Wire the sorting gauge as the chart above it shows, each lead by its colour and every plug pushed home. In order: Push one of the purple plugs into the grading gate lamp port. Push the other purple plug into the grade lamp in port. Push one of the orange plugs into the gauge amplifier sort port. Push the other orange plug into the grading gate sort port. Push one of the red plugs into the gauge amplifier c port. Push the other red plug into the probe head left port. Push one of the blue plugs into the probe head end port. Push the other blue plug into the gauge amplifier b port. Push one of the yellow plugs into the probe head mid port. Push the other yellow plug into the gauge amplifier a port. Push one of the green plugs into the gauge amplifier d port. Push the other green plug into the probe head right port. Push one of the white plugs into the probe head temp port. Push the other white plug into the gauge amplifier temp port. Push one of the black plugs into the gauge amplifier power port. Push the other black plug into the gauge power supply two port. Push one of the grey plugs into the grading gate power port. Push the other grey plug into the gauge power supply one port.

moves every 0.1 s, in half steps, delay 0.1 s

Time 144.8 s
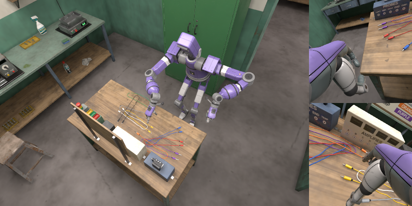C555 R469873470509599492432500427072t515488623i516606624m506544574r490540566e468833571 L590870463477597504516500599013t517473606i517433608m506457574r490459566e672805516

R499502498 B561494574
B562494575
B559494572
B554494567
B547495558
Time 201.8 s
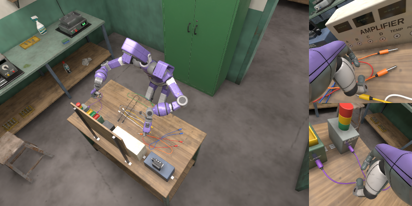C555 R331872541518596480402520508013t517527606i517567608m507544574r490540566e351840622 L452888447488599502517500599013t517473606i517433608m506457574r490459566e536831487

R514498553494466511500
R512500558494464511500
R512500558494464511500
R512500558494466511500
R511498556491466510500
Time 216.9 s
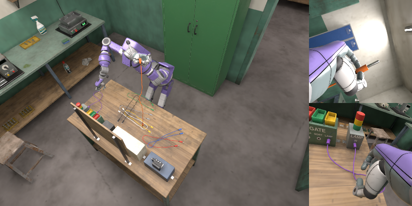C555 R337871565511597478411500454013t517527606i517567608m507544575r490540566e361797658 L469679446488466407401500513001t518465605i519443607m506455563r489457555e487760493

hold
hold
hold
hold
hold
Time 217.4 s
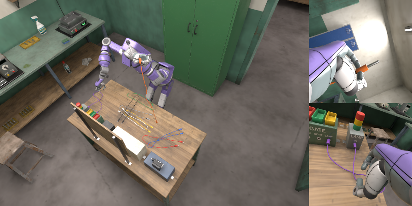C555 R337871565511597478411500454013t517527606i517567608m507544575r490540566e361797658 L469679446488466407401500513001t518465605i519443607m506455563r489457555e487760493

hold
hold
hold
Li505518486
hold
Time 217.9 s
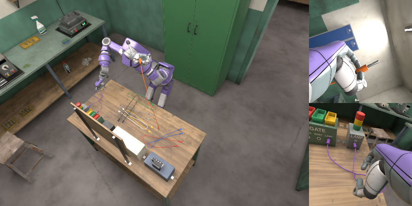C555 R337871565511597478411500454013t517527606i517567608m507544575r490540566e361797658 L469679446488466407401500513001t518465605i519443607m506455563r489457555e487760493

hold
hold
hold
hold
hold
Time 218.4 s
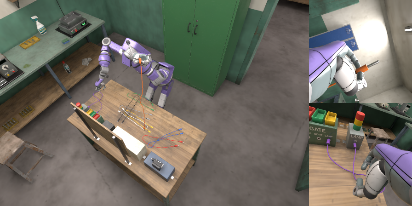C555 R337871565511597478411500454013t517527606i517567608m507544575r490540566e361797658 L469679446488466407401500513001t518465605i519443607m506455563r489457555e487760493

hold
hold
hold
hold
hold
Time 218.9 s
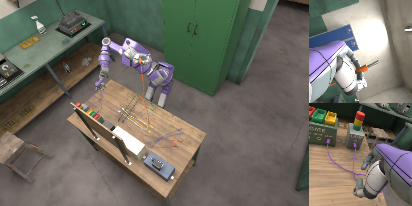C555 R337871565511597478411500454013t517527606i517567608m507544575r490540566e361797658 L469679446488466407401500513001t518465605i519443607m506455563r489457555e487760493

hold
hold
hold
hold
hold
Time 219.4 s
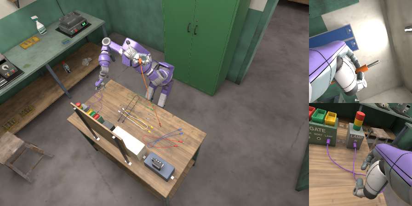C555 R337871565511597478411500454013t517527606i517567608m507544575r490540566e361797658 L469679446488466407401500513001t518465605i519443606m506455563r489457555e487760493

hold
hold
hold
hold
hold
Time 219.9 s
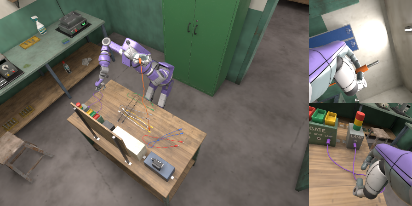C555 R337871565511597478411500454013t517527606i517567608m507544575r490540566e361797658 L469679446488466407401500513001t518465605i519443606m506455563r489457555e487760493

hold
hold
hold
hold
hold
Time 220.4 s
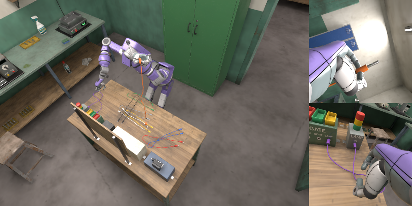C555 R337871565511597478411500454013t517527606i517567608m507544575r490540566e361797658 L469679446488466407401500513001t518465605i519443606m506455563r489457555e487760493

hold
hold
Li504518488
hold
hold
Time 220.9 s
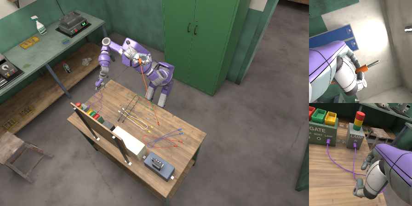C555 R337871565511597478411500454013t517527606i517567608m507544575r490540566e361797658 L469679446488466407401500513001t518465605i519443607m506455563r489457555e487760493

hold
hold
hold
hold
hold
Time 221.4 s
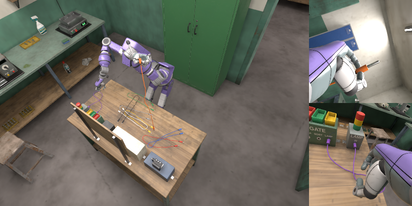C555 R337871565511597478411500454013t517527606i517567608m507544575r490540566e361797658 L469679446488466407401500513001t518465605i519443607m506455563r489457555e487760493

L501504502
L498524512
L494548522e504540470
L490574533e509554461
L491590539500500500500e516558461
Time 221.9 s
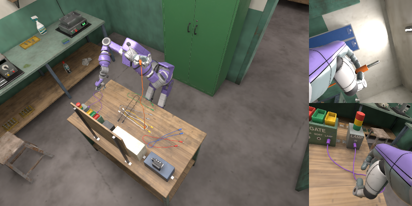C555 R337871565511597478411500454013t517527606i517567608m507544575r490540566e361797658 L468686450487466407401500513001t518465605i519443607m506455563r489457555e488765490

L488596544e501566462
L489594546500500500500e465584465
L493596540e441604469
L506596528e440612476
Re500498500 L540568492e469600483
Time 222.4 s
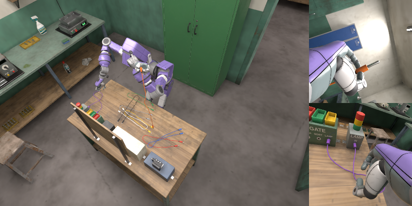C555 R337871565511597478411500454013t517527606i517567608m507544574r490540566e361797658 L465712461486465407401501515001t518465605i519443607m506455563r489457555e484785480

L572536456e510578483
L586520437e545554483
L588516432e563544484
L587510434e567534489
L585512433e569534492
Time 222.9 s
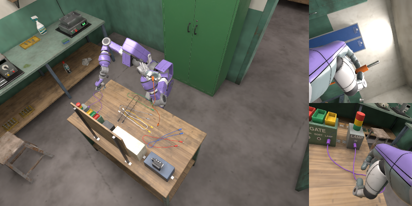C555 R337871565511597478411500454013t517527606i517567608m507544575r490540566e361797658 L485720449487465407401501514001t518465605i519443607m506455563r489457555e488805475

L585518433503500501500e570534496
L575528437504502500500e561538500
L550554444514508498500e547540504
L519582453526512495500e537548506
L499598463532516493500e527550508
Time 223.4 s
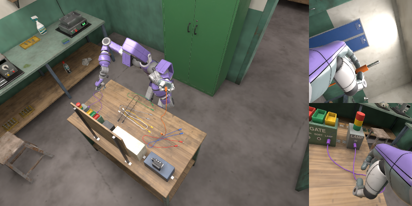C555 R337871565511597478411500454013t517527606i517567608m507544575r490540566e361797658 L502730432483473405402500518001t518465605i519443607m506455563r489457555e504815475

L491598469534516492500e521550508
L488600468534516492500e517548510
L488602468535516489500e518548512
L487602469535516489500e517546514
L487600471532516488500e516544517
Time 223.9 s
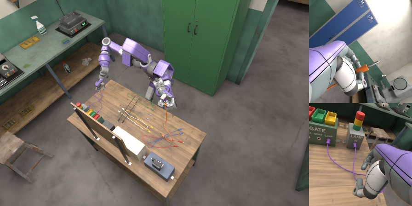C555 R337871565511597478411500454013t517527606i517567608m507544575r490540566e361797658 L499759423467504406405501533001t518465605i519443607m506455563r489457555e511829477

L487600469531516487500e516542517
L488602466533518486500e516540517
L488600468533518486500e516536517
L489600470532516484500
L487602469532516482500
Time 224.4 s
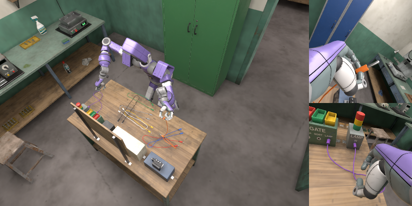C555 R337871565511597478411500454013t517527606i517567608m507544575r490540566e361797658 L495787415456535417412500547001t518465605i519443607m506455563r489457555e515840482

L486600471530516483500
L479600481530516483500
L471598493530514483500e506520513
L456592510533510486500e495516509
L446580527530504489500e482514503
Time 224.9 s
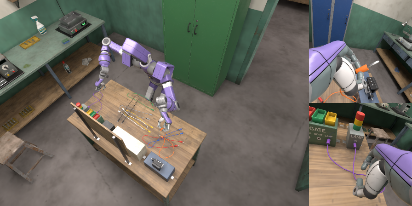C555 R337871565511597478411500454013t517527606i517567608m507544575r490540566e361797658 L489815411453563438419499559001t518465605i519443607m506455563r489457555e517848487

L446562536525502492500
L451546538520502496500
L449534539519502498500e535468491
L440542548521500498500e592414480
L441554556526498495500e586394476
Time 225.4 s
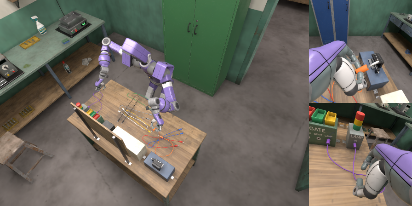C555 R337871565511597478411500454013t517527606i517567608m507544575r490540566e361797658 L474830422456576453420491560001t518465605i519443607m506455563r489457555e516849487

L439560561529500496500e541410478
L435558561528502499500e505432481
L434556559528502499500e483452481
L432556560530502498500e467464479
L432556560528504499500e457480481
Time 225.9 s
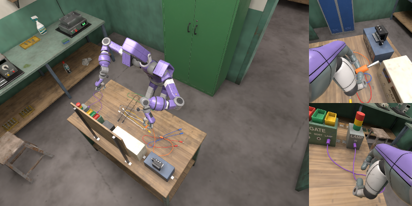C555 R337871565511597478411500454013t517527606i517567608m507544575r490540566e361797658 L457846438459587472419480556001t518465605i519443607m506455563r489457555e525828481

L430556560528504499500e452490484
L432556560528504499500e451490486
L430556560526504500500e447486488
L432554560526504500500e448484490
L432556560526506500500e442494492
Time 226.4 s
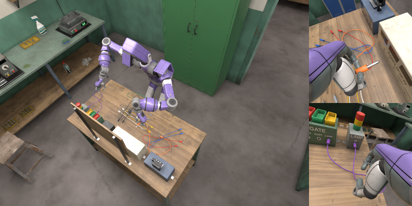C555 R337871565511597478411500454013t517527606i517567608m507544575r490540566e361797658 L439861455459591495421468551001t518465605i519443607m506455563r489457555e512824477

L430560556523506499500e437512496
L434560550522506499500
L439562535515504500500
L445564519509502501500
L453562507
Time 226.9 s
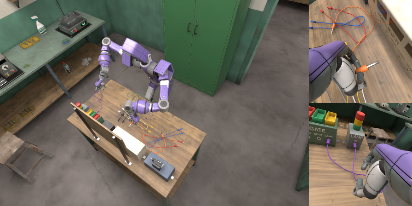C555 R337871565511597478411500454013t517527606i517567608m507544575r490540566e361797658 L421878468461591514422459548001t518465605i519443607m506455563r489457555e495828477

L460560502
L467552499
L473538498
L485520500
L496506500
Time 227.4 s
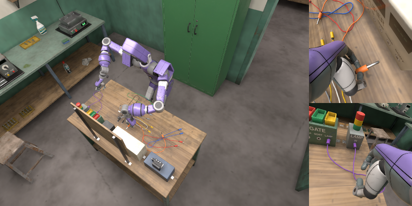C555 R337871565511597478411500454013t517527606i517567608m507544575r490540566e361797658 L412891469461591515423458548001t518465605i519443607m506455563r489457555e485835480

hold
hold
hold
L492506491499502503500
L483512481499506503500
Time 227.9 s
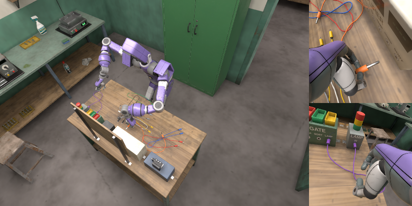C555 R337871565511597478411500454013t517527606i517567608m507544575r490540566e361797658 L412891469460591514423458548001t518465605i519443607m506455563r489457555e485835480

L476514473499506503500e480494504
L475512472496504502500
L478506475
L486502482
L490498487501500502500
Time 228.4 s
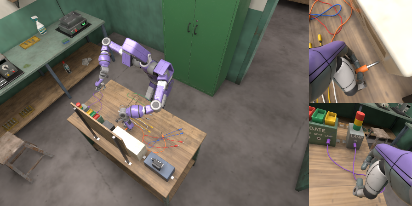C555 R337871565511597478411500454013t517527606i517567608m507544575r490540566e361797658 L406894462459590515425458551001t518465605i519443607m506455563r489457555e480835481

L494500492
hold
L497500499
hold
hold
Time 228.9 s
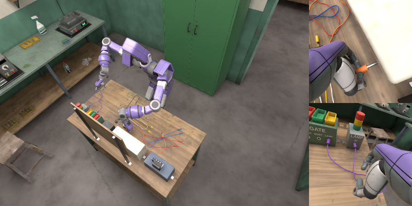C555 R337871565511597478411500454013t517527606i517567608m507544575r490540566e361797658 L404894460459590515426457551001t518465605i519443607m506455563r489457555e478835481

L496500495
L492500491t503482490
L490500487
L490500487
L489498485
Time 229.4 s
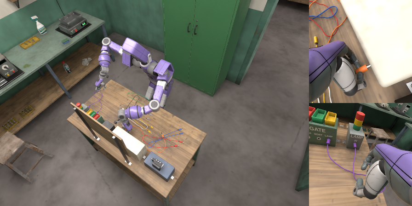C555 R337871565511597478411500454013t517527606i517567608m507544575r490540566e361797658 L403894459459590515425457551001t517465605i519443607m506455563r489457555e476834482

L489500485
L489498485
L487496486
L487498484
L487498484
